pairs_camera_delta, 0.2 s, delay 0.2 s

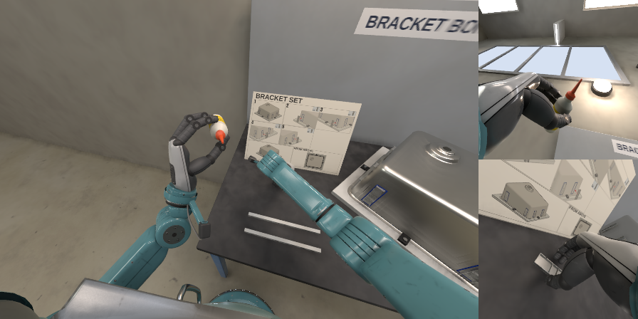R 170 89 707, 0 67 74, 79 -45 41, 38, tips 15 20 124, 21 73 125, 4 73 125. L -45 -60 346, 71 -66 24, 49 72 49, 30, tips 16 -23 124, 21 -67 125, 4 -68 126. Base. Head 10 48. Camera 1387, 0 -67 -74

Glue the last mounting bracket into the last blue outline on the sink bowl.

R: position x=+0 y=+5 z=+6 rotation rx=+0.0 ry=-0.1 rz=+0.0 grip=-1 thumb thumb_x=+0 thumb_y=+0 thumb_z=+0 index index_x=+0 index_y=+0 index_z=+0 middle middle_x=+0 middle_y=+1 middle_z=+0 | L: position x=+0 y=+0 z=+0 grip=-15 thumb thumb_x=+0 thumb_y=-9 thumb_z=-1 index index_x=+0 index_y=+5 index_z=-1 middle middle_x=+0 middle_y=+3 middle_z=-1 | base forward=+0 left=+0 turn_left=+0.0 | head pan=-0.1 tilt=+0.0
